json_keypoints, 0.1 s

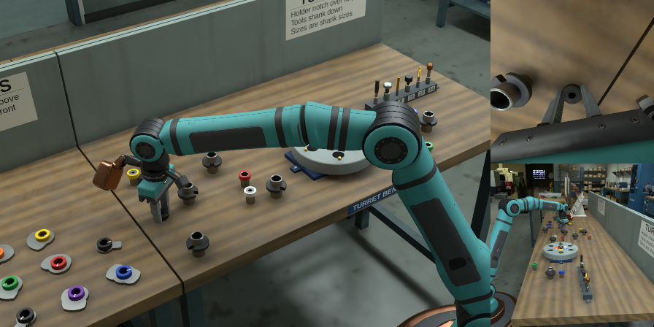R 588 642 17, 0 0 -100, -64 77 0, 33. Base. Camera -675 1038 1102, 72 -37 -59, -47 -88 -3
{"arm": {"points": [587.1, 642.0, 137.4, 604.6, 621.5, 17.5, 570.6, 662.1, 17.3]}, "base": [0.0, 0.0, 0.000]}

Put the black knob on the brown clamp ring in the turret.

{"arm": {"points": [587.3, 635.8, 168.7, 594.3, 628.1, 48.7, 581.0, 643.0, 48.7]}, "base": [-0.1, -0.2, 0.000]}
